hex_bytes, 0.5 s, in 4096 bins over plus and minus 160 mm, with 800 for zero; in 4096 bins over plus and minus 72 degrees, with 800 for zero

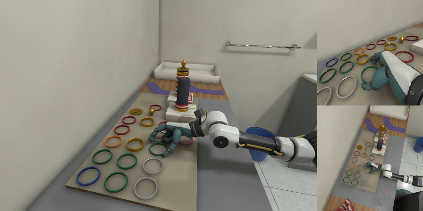R 7 405 468, -67 63 -40, -58 -10 81, 72, tips 15 3 124, 24 90 125, 6 91 125, -10 40 66, -22 39 59. Base. Camera 438, 1 45 89, 100 -2 0

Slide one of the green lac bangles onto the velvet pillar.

7867E18498008008007BE8048248008007F68008047F08008008007D880B8007E6800800800
